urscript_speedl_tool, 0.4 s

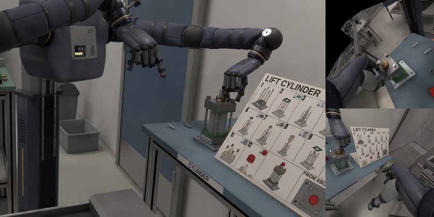R -31 173 1031, 15 97 21, 81 0 -59, 72, tips 15 -12 123, 15 106 124, 6 44 74, -10 40 66, -21 39 60. L 254 259 1170, 2 100 -5, 93 0 36, 9, tips 15 -30 124, 15 -64 125, 6 -43 74, -10 -40 66, -22 -40 59. Base. Camera 427, 2 26 97, 100 -9 0

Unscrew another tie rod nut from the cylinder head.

speedl(in_tool([0.000, 0.000, 0.000, 0.00, 0.00, 0.00]), a=5) # right
rq_move(65) # right
set_thumb([0.000, 0.000, 0.000]) # right
set_index([0.000, 0.000, 0.000]) # right
set_middle([0.000, 0.000, 0.000]) # right
set_ring([0.000, 0.000, 0.000]) # right
set_little([0.000, 0.000, 0.000]) # right
speedl(in_tool([0.000, 0.000, 0.000, 0.00, 0.00, 0.00]), a=5) # left
rq_move(255) # left
set_thumb([0.000, -0.017, 0.000]) # left
set_index([0.000, 0.018, 0.000]) # left
set_middle([0.000, 0.000, 0.000]) # left
set_ring([0.000, 0.000, 0.000]) # left
set_little([0.000, 0.000, 0.000]) # left
set_base([0.000, 0.000, 0.000])
